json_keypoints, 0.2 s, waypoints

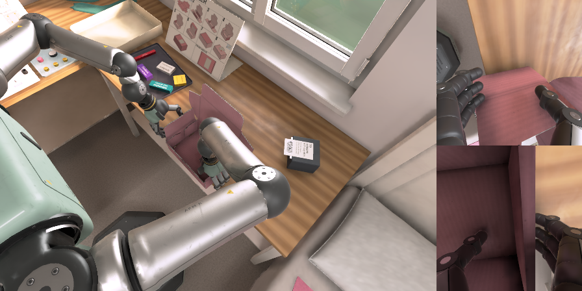R 484 -106 802, 3 -5 -100, -6 -100 5, 69, tips 0 -43 145, 23 43 147, 0 44 147, -23 43 147. L 492 145 883, 33 -21 -92, 93 -12 36, 80, tips 0 50 145, 23 -48 147, 0 -48 147, -23 -46 147. Base. Camera 227 -364 1696, 36 33 -87, 72 -69 3
{"right": {"points": [479.8, -99.8, 921.7, 486.5, -61.4, 799.8, 481.2, -150.0, 804.0], "thumb": [0.0, -43.0, 144.5], "index": [23.0, 43.1, 146.9], "middle": [0.0, 43.5, 146.6], "ring": [-23.0, 43.4, 146.6]}, "left": {"points": [452.8, 170.1, 993.6, 538.7, 138.9, 901.1, 445.9, 150.9, 865.2], "thumb": [0.0, 49.8, 144.9], "index": [23.0, -47.9, 146.9], "middle": [0.0, -48.1, 146.5], "ring": [-23.0, -46.4, 147.3]}, "base": [0.0, 0.0, 0.000]}

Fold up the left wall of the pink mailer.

{"right": {"points": [480.2, -95.3, 906.1, 487.5, -56.7, 781.8, 480.3, -157.8, 791.7], "thumb": [0.0, -55.9, 145.8], "index": [23.0, 42.9, 147.0], "middle": [0.0, 43.8, 146.6], "ring": [-23.0, 43.7, 146.6]}, "left": {"points": [457.4, 169.6, 990.5, 540.6, 136.2, 896.3, 447.1, 149.6, 862.4], "thumb": [0.0, 49.9, 144.9], "middle": [0.0, -48.6, 146.5], "ring": [-23.0, -47.8, 146.8]}, "base": [-0.1, -0.1, 0.000]}
